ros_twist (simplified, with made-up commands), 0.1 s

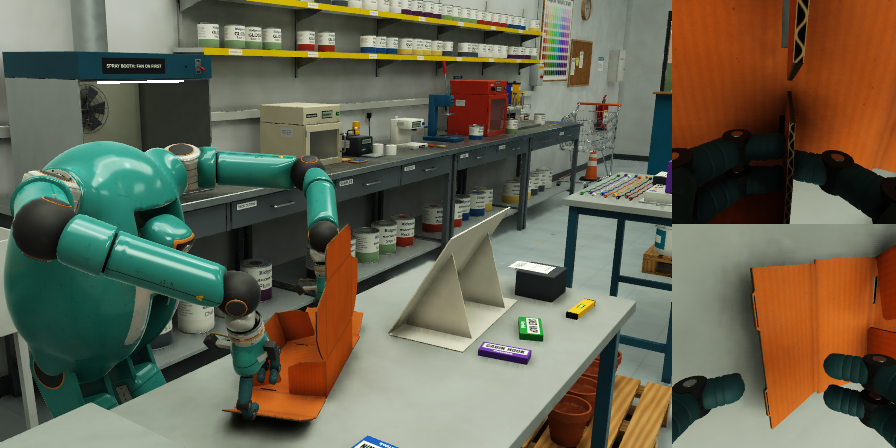R 504 -267 872, -2 38 -93, -7 92 38, 50, tips 0 -34 131, 12 33 132, -12 33 132. L 502 125 834, 12 2 -99, -9 100 0, 0, tips 0 10 128, 12 -6 129, -12 -6 129. Base. Camera 990 -1254 1438, -33 92 -23, 94 34 1

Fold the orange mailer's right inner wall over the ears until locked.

right_twist: {linear: {x: 0.000, y: 0.000, z: 0.000}, angular: {x: 0.00, y: 0.00, z: 0.00}}
right_gripper: {position: 0.050}
right_thumb: {thumb_x: 0.000, thumb_y: 0.000, thumb_z: 0.000}
right_index: {index_x: 0.000, index_y: 0.000, index_z: 0.000}
right_middle: {middle_x: 0.000, middle_y: 0.000, middle_z: 0.000}
left_twist: {linear: {x: 0.000, y: 0.000, z: 0.000}, angular: {x: 0.00, y: 0.00, z: 0.00}}
left_gripper: {position: 0.000}
left_thumb: {thumb_x: 0.000, thumb_y: 0.000, thumb_z: 0.000}
left_index: {index_x: 0.000, index_y: 0.000, index_z: 0.000}
left_middle: {middle_x: 0.000, middle_y: 0.000, middle_z: 0.000}
cmd_vel: {linear: {x: 0.000, y: 0.000}, angular: {z: 0.00}}
